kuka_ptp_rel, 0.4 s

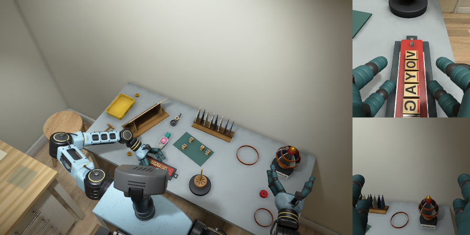R joints 18 46 60 140 -99 93 -78, 370 -389 458, 98 19 -9, 18 -98 -7, 112, tips 19 -66 131, 19 66 131, -19 66 131, -19 -66 131. L joints 73 79 -102 114 137 -44 1, 377 167 45, 0 -81 -58, -100 -1 0, 59, tips 19 38 131, 19 -37 131, -19 -30 134, -19 31 134. Torso joints 696. Base. Camera -180 -255 1366, 52 29 -80, 47 -88 -1

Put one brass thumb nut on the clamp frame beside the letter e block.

R: PTP_REL {A1 0.03, A2 0.03, A3 0.03, A4 0.05, A5 0.04, A6 0.04, A7 0.06}
L: PTP_REL {A1 2.04, A2 8.41, A3 2.24, A4 5.31, A5 -0.96, A6 -0.18, A7 5.69}
L: GRIP(52.3)
L: SET_thumb({thumb_x 0.0, thumb_y -5.2, thumb_z 0.0})
L: SET_index({index_x 0.0, index_y 4.7, index_z 0.0})
L: SET_middle({middle_x 0.0, middle_y 0.9, middle_z -1.4})
L: SET_ring({ring_x 0.0, ring_y -0.7, ring_z -1.6})
